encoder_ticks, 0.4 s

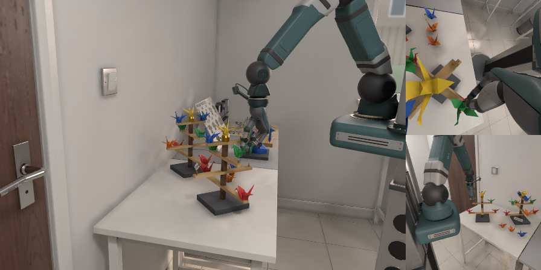R joints -51 25 116 42 167, 347 346 238, 23 50 -84, -37 -75 -55, 0, tips 15 35 125, 17 51 125, 6 44 70. Torso joints 715. Base. Camera -158 1197 506, 61 -76 -23, -77 -64 3
1465,2335,3371,2528,3950,0,15,35,125,17,51,125,6,44,70,715,0,0,2048

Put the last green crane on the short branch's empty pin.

1464,2339,3371,2521,3952,0,16,41,124,17,49,125,6,44,70,715,0,0,2048
